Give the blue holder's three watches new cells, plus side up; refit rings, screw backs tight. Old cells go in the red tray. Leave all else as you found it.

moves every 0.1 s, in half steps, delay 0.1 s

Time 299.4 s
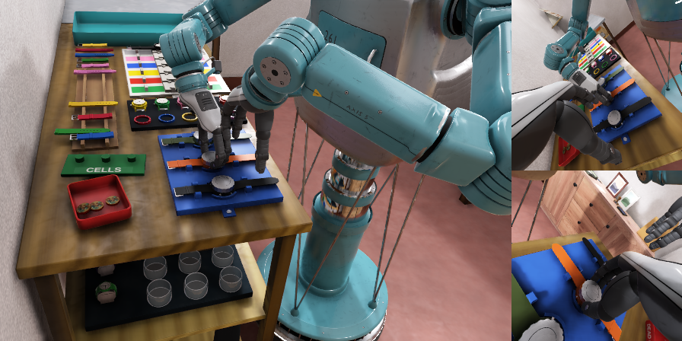C535 R490616430500600500558500418036t515523624i523574625m506573624e477574518 L506589395500600500548500412090t515506624i523400625m507401625e579556347

Rm500484495
Rt504534488i498482495m500486495
R500502500500504500500t503530490i498484496m500488496
R500502500500516500500t503527492i499485497m500489497
R500504500500528500500t503526492i499486497m500490497
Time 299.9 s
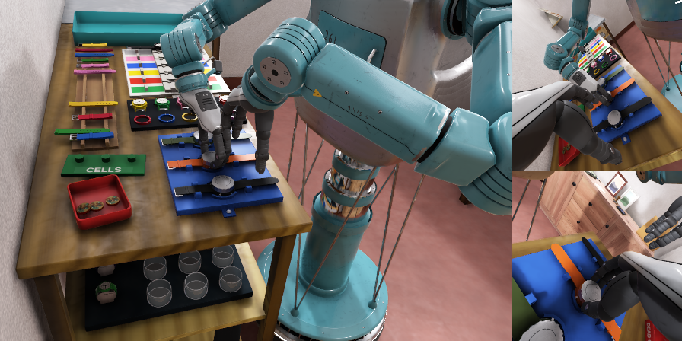C535 R490616429500600500556500417036t515522624i524573625m506572625e477574518 L506589395500600500548500412090t515506624i523400625m507401625e579556347

R500504500500534500500t503525493i498487497
R500504500500534500500t505524493m500491497
R498502498500522500500t507523494i497488497
R498502498t509522494
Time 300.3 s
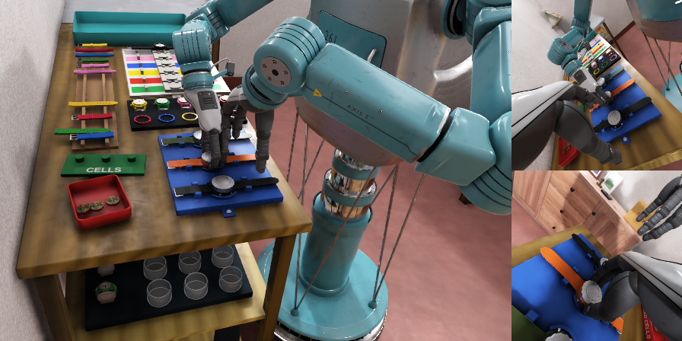C535 R490617430500600500536500407036t510522624i525573625m507572625e478576522 L506589396500600500548500412090t515506624i523400625m507401625e579556347

Rt510523494
Rt511524494
R500500500500500500500t511526493i498488497m499490497
hold
Rt512526492
